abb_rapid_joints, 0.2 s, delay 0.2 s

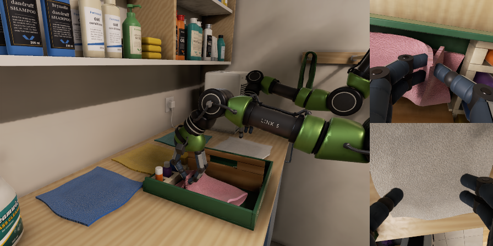R joints 15 14 89 42 -104 94, 549 -269 82, 0 1 -100, -14 -99 -1, 71, tips 0 -45 145, 12 44 147, -12 43 146. L joints -5 12 89 -5 -61 -172, 612 180 64, 0 0 -100, 100 3 0, 4, tips 0 10 143, 12 -11 145, -12 -12 145. Torso joints 757. Base. Camera 371 696 386, 43 -86 -27, -89 -45 2
T_ROB_R: MoveAbsJ [14.8,14.3,89.0,41.7,-104.2,93.6], vmax, fine, tool0;
T_ROB_R: g_MoveTo 71.2;
T_ROB_R: Set_thumb [0.0,-44.6,145.1];
T_ROB_R: Set_index [11.5,43.9,146.7];
T_ROB_R: Set_middle [-11.5,43.4,146.5];
T_ROB_L: MoveAbsJ [-5.3,12.2,88.7,-5.1,-61.0,-172.1], vmax, fine, tool0;
T_ROB_L: g_MoveTo 4.2;
T_ROB_L: Set_thumb [0.0,9.7,143.4];
T_ROB_L: Set_index [11.5,-11.0,145.5];
T_ROB_L: Set_middle [-11.5,-12.1,145.4];
Set_torso [756.5];
Set_base [0.0,0.0,0.0];

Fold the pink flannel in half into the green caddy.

T_ROB_R: MoveAbsJ [14.8,14.2,89.1,41.7,-104.2,93.6], vmax, fine, tool0;
T_ROB_R: g_MoveTo 71.8;
T_ROB_R: Set_thumb [0.0,-44.9,145.1];
T_ROB_R: Set_index [11.5,43.5,146.5];
T_ROB_R: Set_middle [-11.5,43.7,146.5];
T_ROB_L: MoveAbsJ [-5.5,10.5,90.2,-6.1,-57.6,-170.9], vmax, fine, tool0;
T_ROB_L: g_MoveTo 0.6;
T_ROB_L: Set_thumb [0.0,1.8,140.1];
T_ROB_L: Set_index [11.5,-4.2,143.0];
T_ROB_L: Set_middle [-11.5,-5.9,143.0];
